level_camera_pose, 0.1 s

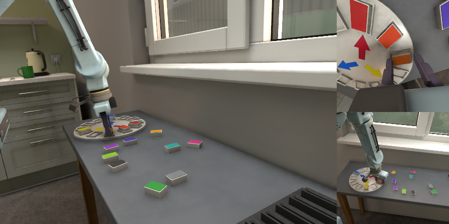R -208 211 714, 12 99 3, 21 0 -98, 42. Camera 245, -2 24 97, 100 7 0
R448553429512599503521500402042

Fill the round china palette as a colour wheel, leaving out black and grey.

R448553429511599502521500402050
